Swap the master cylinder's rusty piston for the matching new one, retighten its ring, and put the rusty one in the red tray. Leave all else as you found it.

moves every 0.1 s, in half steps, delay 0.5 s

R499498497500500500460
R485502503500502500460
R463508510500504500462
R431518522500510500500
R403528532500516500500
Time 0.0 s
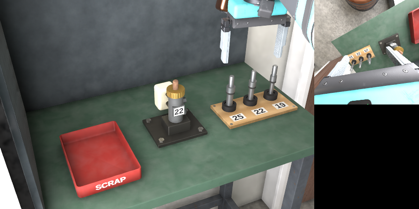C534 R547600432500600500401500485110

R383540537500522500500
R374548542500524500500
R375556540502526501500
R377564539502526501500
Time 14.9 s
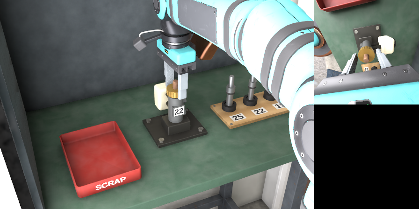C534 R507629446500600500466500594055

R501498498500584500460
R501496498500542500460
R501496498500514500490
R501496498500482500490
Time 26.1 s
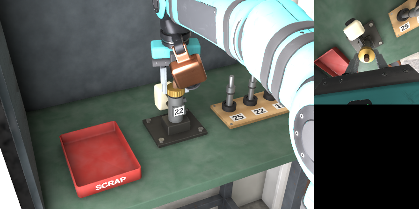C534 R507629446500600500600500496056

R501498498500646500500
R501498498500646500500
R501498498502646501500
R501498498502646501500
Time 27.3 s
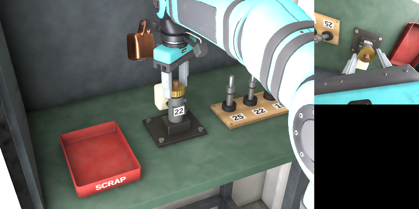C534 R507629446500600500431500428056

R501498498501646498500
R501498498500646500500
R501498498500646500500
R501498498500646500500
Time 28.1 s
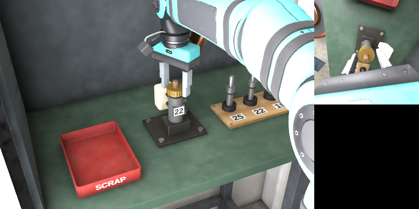C534 R507629446500600500440500580056

R501496498500646500500
R501498498500626500460
R501498498500582500460
R501498498500542500460
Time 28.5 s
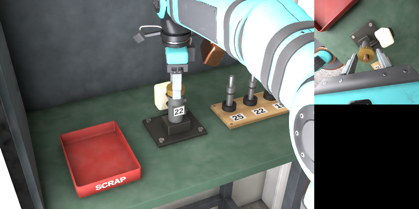C534 R507629446500600500506500600056

R501498498500514500490
R501498498500482500490
R501498498500436500490
R501498498500394500500
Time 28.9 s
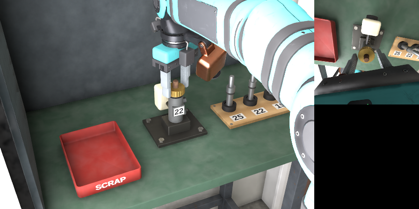C534 R507629446500600500576500565047

R501498498500368500500
R501498498500358500500
R501498498500356500500
R501498498500354500500
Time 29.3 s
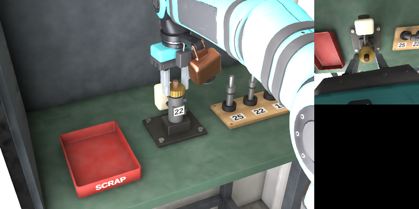C534 R507629446500600500586500551044

R501498498500354500500
R501498498500354500500
R501498498500354500500
R501498498500354500500
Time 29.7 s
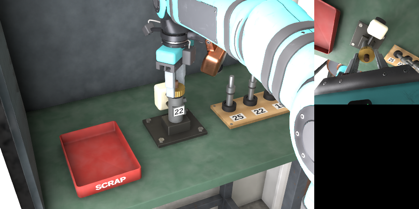C534 R507628446500600500538500592044

R501498498500354500500
R500498500500354500500
R500498500500352500500
R500498500500352500500
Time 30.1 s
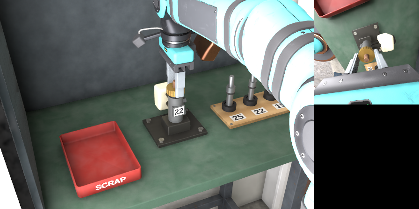C534 R507628446500600500459500591044

R500498500500354500500
R501498498502354501500
R501498498502354501500
R501498498502354501500
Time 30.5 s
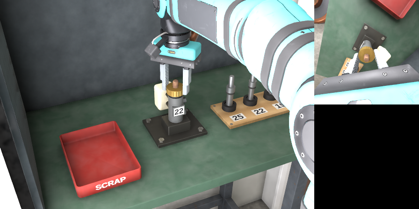C534 R507628446500600500406500533044

R501498498500354500500
R500498500500354500500
R500498500500354500500
R500498500500354500500
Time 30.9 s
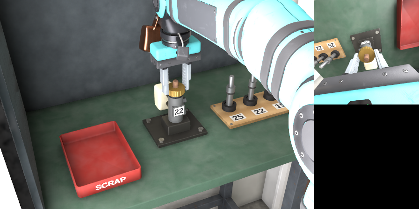C534 R507628446500600500411500454044

R500496500500354500500
R500494500500354500500
R501492498500352500500
R501492498500352500500
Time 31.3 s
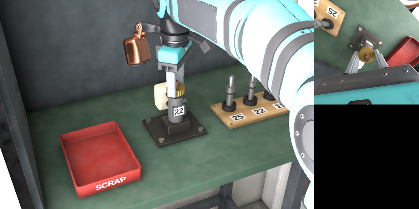C534 R507628446500600500472500404044

R501490498500354500500
R501490498500358500500
R501492498500390500500
R501494498500434500500
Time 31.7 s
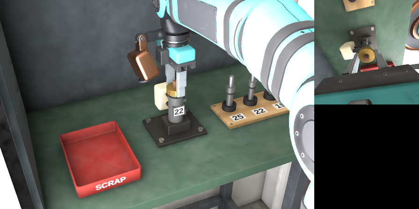C534 R507628446500600500551500414044

hold
hold
hold
hold
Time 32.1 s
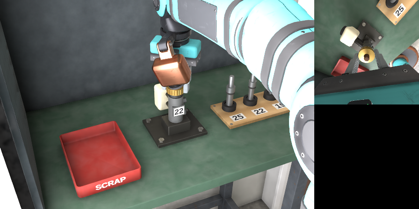C534 R507627446500600500597500478044

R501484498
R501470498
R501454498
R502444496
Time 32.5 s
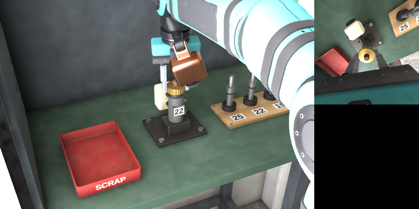C534 R507627446500600500600500506044

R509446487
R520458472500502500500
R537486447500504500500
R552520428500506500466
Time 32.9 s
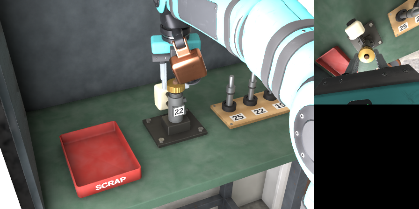C534 R507625446500600500600500506045

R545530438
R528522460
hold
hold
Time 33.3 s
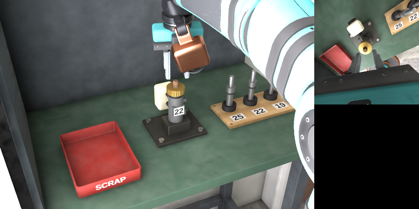C534 R508617444500600500600500506034

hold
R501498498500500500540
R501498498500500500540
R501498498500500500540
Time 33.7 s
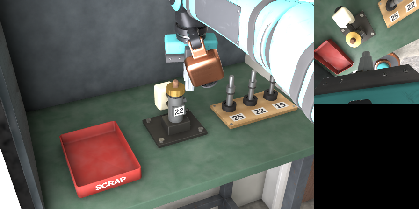C534 R514621435500600500600500503000

R501498498500500500536
hold
hold
hold
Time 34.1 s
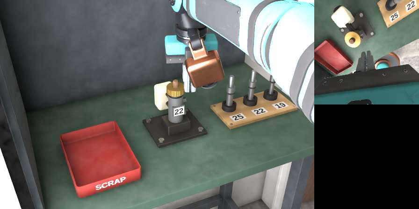C534 R515621435500600500600500503015

R494494506
R485488519
R472482535500498500500
R462476550500496500500
R461484552
R468498544502496501500
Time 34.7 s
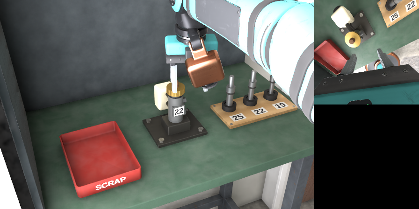C534 R515621435500600500600500503062

R479520527
R491534513
R498544504
R500548500
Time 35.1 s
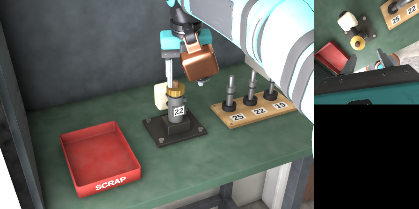C534 R510619441500600500600500505062

R501540498
hold
hold
R501500498500500500460
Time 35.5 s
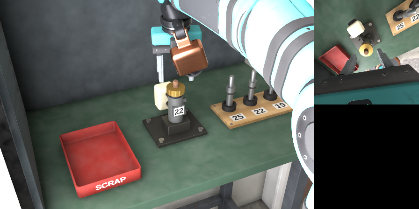C534 R507621446500600500600500506062

R501498498500500500460
R501498498500500500460
R501498498500500500490
R501498498500500500490
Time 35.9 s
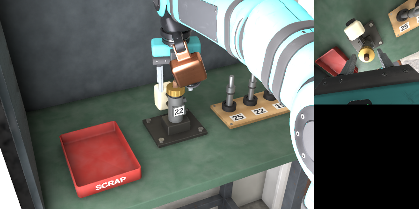C534 R507628446500600500600500506062

R501494498500500500490
R501490498
R501488498
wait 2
R501490498500546500511
R501498498500592500500
R501500498500632500500
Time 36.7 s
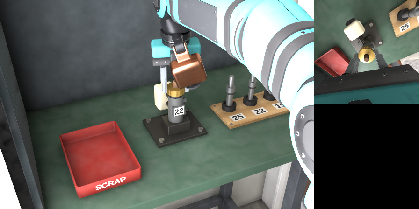C534 R507628446500600500600500506044

R501500498500646500500
R501500498500650500500
R501502498500650500500
R501502498500650500500
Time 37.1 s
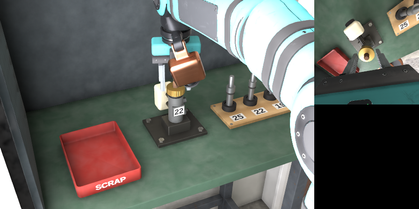C534 R507627446500600500600500495055

R501502498500650500500
R501500498502650501500
R501500498502650501500
R501500498502626501460
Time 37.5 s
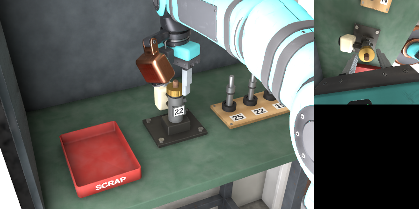C534 R507627446500600500559500419055

R501500498500582500460
R501498498500538500460
R501498498500512500490
R501498498502478501490
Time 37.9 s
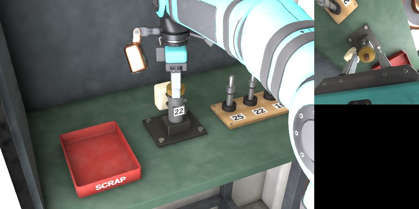C534 R507628446500600500490500401055

R501498498502430501490
R501498498500388500500
R501498498500362500500
R501498498500354500500
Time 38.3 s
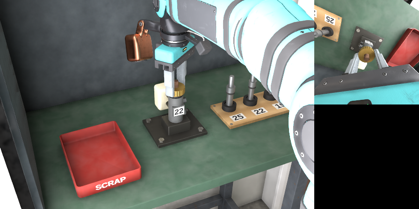C534 R507628446500600500447500415044

R501496498500350500500
R501494498500350500500
R501492498500350500500
R501492498500350500500
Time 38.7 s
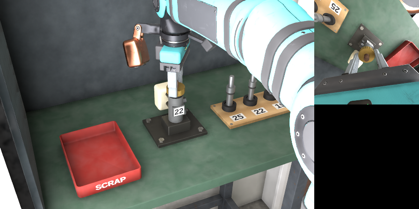C534 R507628446500600500492500400044

R501492498501350498500
R501492498501356498500
R501492498501396498500
R501494498500440500500
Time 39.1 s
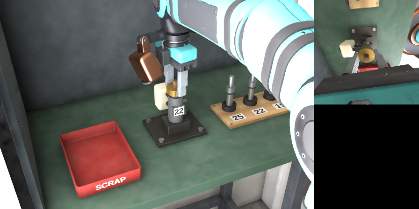C534 R507628446500600500560500420044

hold
hold
hold
hold
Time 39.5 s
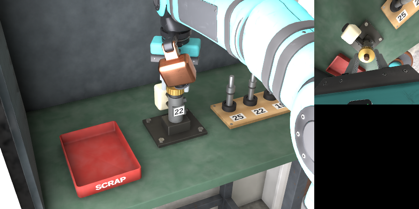C534 R507627446500600500599500489044

R501484498
R501470498
R501454498
R503444495
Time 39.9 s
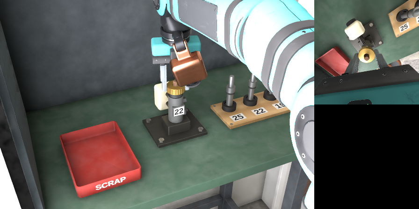C534 R507627446500600500600500506044

R510446485
R520456470500502500500
R537484447500504500500
R552518428500506500500
R560554417500508500500
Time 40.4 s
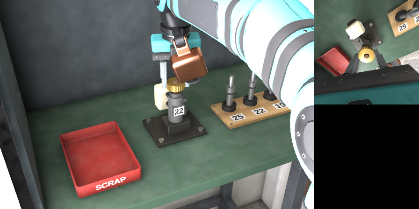C534 R507623446500600500600500506044

R560580417500508500500
R554600424498508499500
R545612436498508499500
R536622449499508497500
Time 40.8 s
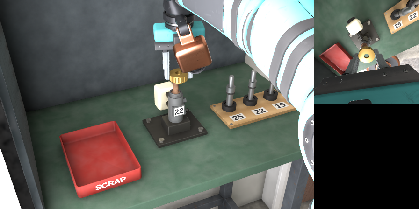C534 R509617442500600500600500506044

R529626459501508498500
R520616472
R512600482500506500500
R506572489
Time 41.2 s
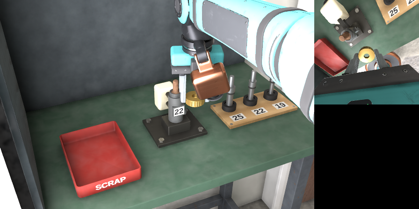C534 R518628430499600500600501501044

R503550495500502500515
R499526497
hold
hold
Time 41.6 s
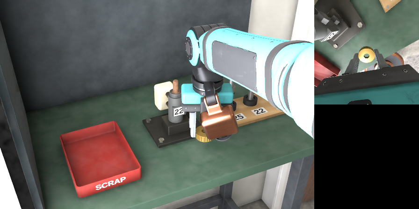C534 R523648423500600500600500497044

R501500498
hold
hold
R501478498
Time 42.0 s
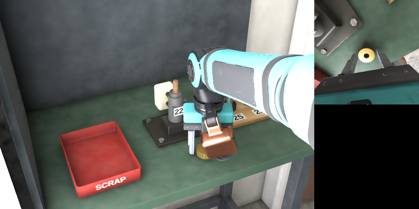C534 R524658422500600500600500496059

R500456500504500502500
R491424509520496504500
R482402517540492505500
R471390525556488505500
R466392530565488505500
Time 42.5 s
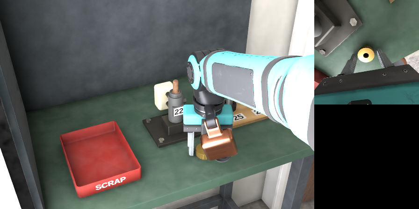C534 R524659422500600500600500496059

R461398536568486504500
R457404538568486504474
R454404544569488503500
R451410549569488503500
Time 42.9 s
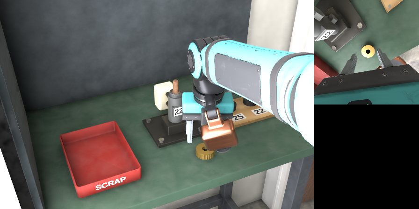C534 R522648424498599512600502498059

R450426560564490503500
R454450566555492502500
R464482563538494502500
R478508554
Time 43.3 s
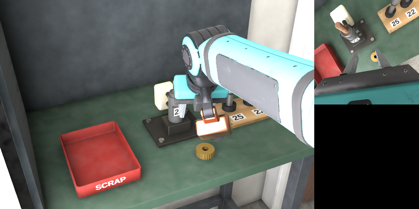C534 R516632429494589546600503506040

R489522542
R493526535
R497518523
hold
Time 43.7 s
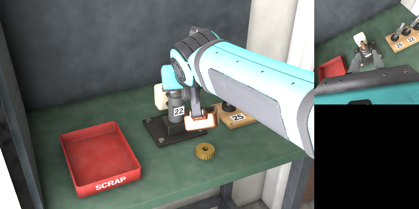C534 R509621439491569572599501512033

hold
hold
R501500498500500500467
hold
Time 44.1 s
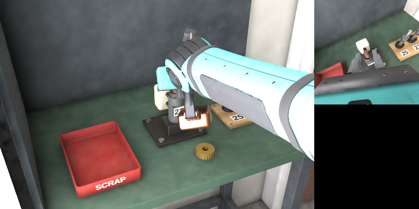C534 R507625447490564576599500513033

hold
R501498498
R501494498
R501478498
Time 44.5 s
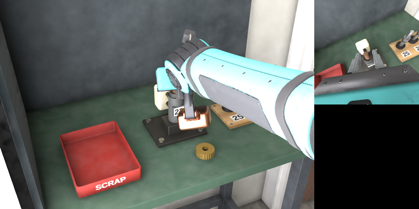C534 R507625447490564576599500513033

R501456498
R501430498
R501412498
R501402498
R497400496501502503500
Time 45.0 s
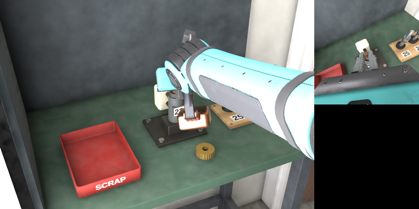C534 R507625447490564576599500513013

R488414489497510514500
R472438476492522532500
R447480456482542559500
R426516438476560580500
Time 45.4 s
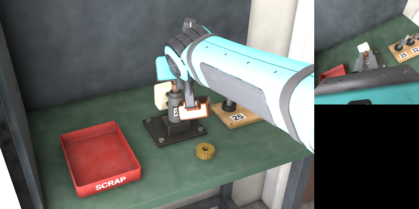C534 R507617447490565576599500513013

R417548431469572597500
R416564428463580603500
R419572432460586605500
R422576434454590607500
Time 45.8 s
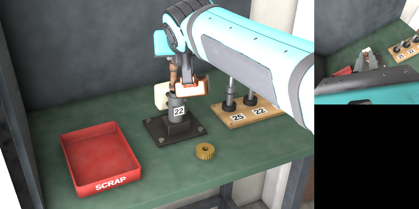C534 R505603446489565575599507508013

R424578435451592605500
R427580436449594604500
R427584436446596601500
R426588438443598599500
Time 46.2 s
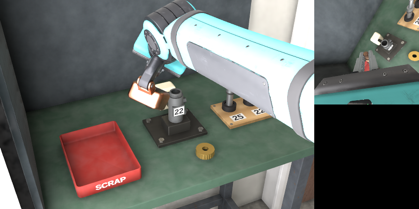C534 R493608437484569570582550470013

R426596438439598594500
R426602438439596590500
R440598447444582575500
R455584458457564556500
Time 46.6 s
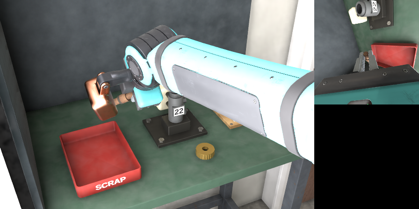C534 R481620427475574563518567428013

R476556473472540535500
hold
hold
hold
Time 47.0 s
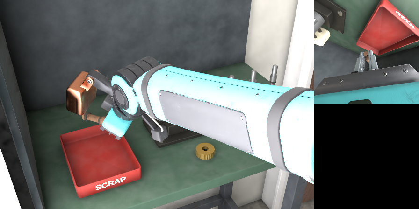C534 R469635417467577554447532422013

R501500498
hold
hold
R501512498
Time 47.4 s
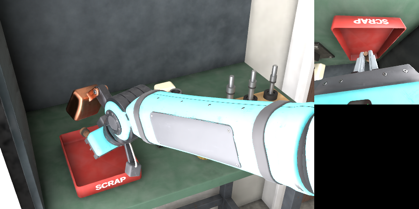C534 R463646412462578549422501438013

R503526499
R503542499
R503546499500502500500
R503540499
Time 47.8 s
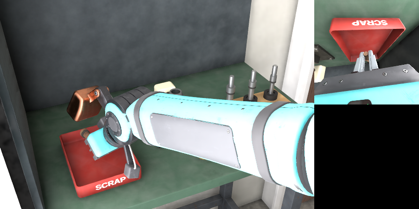C534 R463647412462578549421500438013

R503534499500502500517
R501520498
R501510498
hold
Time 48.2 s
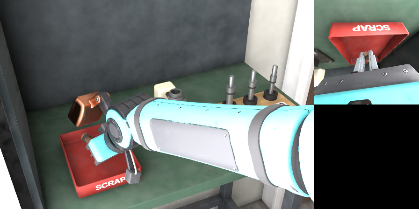C534 R463651412462578549421500438013

hold
hold
R501476498
R504452500
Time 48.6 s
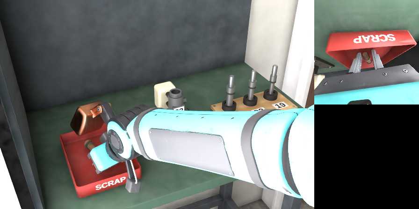C534 R463657412462579549421500439030

R519422508500504500500
R541406517498510499500
R568404529498516499500
R592410540498518499500
R610422549498522499500
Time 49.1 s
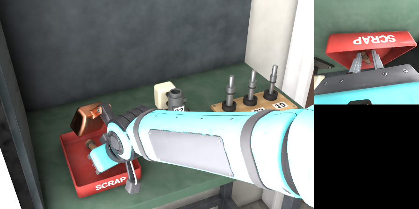C534 R463657412462579549421500439030

R619434554496524498500
R625444560496526498500
R626452560497526496500
R630456562499528497500
